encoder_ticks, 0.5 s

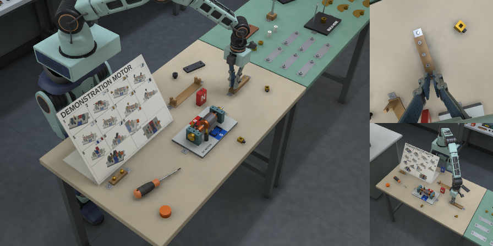R joints -35 64 8 64 -9 53 -43, 521 401 45, 0 -1 -100, 100 -5 0, 10. Torso joints 413. Base. Camera 1276 -914 1301, -43 56 -71, 79 61 0
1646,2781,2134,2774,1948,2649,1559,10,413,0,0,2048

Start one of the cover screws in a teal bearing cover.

1648,2767,2137,2779,1947,2657,1554,0,413,0,0,2048
